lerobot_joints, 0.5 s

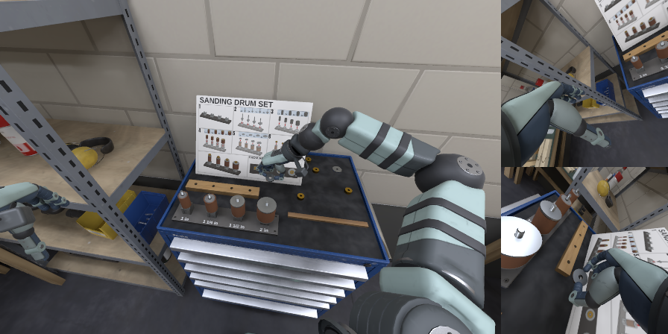R joints 111 66 84 105 63 -13 -89, 498 -262 100, -1 -1 -100, 72 70 -1, 14, tips 14 20 91, 15 57 92, 5 38 54, -8 36 48. L joints 168 45 60 126 73 -23 -12, 399 197 273, 1 -1 -100, -100 0 -1, 81, tips 13 10 103, 18 -89 104, 3 -89 105, -11 -90 102. Torso joints 771. Base. Camera 130 -34 549, 67 -29 -68, -39 -92 0
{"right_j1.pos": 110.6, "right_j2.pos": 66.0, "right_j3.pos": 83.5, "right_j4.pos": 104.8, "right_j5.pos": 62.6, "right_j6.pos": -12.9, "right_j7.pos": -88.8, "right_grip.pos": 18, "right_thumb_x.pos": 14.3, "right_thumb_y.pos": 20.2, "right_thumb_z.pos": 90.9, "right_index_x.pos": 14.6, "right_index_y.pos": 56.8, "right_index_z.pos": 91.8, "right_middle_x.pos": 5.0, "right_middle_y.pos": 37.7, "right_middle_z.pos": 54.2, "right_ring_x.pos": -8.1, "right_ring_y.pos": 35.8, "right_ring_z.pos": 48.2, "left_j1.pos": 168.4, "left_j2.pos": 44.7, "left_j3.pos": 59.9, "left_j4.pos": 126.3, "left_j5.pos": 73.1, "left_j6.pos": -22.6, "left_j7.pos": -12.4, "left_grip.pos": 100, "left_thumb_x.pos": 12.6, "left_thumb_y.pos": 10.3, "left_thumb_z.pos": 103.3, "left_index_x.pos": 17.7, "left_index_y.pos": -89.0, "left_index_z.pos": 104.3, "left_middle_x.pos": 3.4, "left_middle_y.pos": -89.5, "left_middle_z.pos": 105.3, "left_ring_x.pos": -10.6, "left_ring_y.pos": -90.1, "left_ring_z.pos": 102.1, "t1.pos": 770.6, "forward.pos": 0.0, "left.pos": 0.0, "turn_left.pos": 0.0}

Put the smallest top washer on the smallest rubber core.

{"right_j1.pos": 110.4, "right_j2.pos": 46.6, "right_j3.pos": 85.3, "right_j4.pos": 97.0, "right_j5.pos": 60.1, "right_j6.pos": -19.2, "right_j7.pos": -90.1, "right_grip.pos": 0, "right_thumb_x.pos": 13.9, "right_thumb_y.pos": 22.4, "right_thumb_z.pos": 89.5, "right_index_x.pos": 14.8, "right_index_y.pos": 52.2, "right_index_z.pos": 90.1, "right_middle_x.pos": 5.0, "right_middle_y.pos": 37.3, "right_middle_z.pos": 54.5, "right_ring_x.pos": -8.1, "right_ring_y.pos": 35.3, "right_ring_z.pos": 48.5, "left_j1.pos": 168.6, "left_j2.pos": 44.7, "left_j3.pos": 59.9, "left_j4.pos": 126.2, "left_j5.pos": 73.2, "left_j6.pos": -22.9, "left_j7.pos": -12.5, "left_grip.pos": 100, "left_thumb_x.pos": 12.6, "left_thumb_y.pos": 10.3, "left_thumb_z.pos": 103.3, "left_index_x.pos": 17.8, "left_index_y.pos": -89.0, "left_index_z.pos": 104.3, "left_middle_x.pos": 3.4, "left_middle_y.pos": -89.5, "left_middle_z.pos": 105.3, "left_ring_x.pos": -10.6, "left_ring_y.pos": -90.1, "left_ring_z.pos": 102.1, "t1.pos": 769.5, "forward.pos": 0.0, "left.pos": -0.1, "turn_left.pos": 0.0}
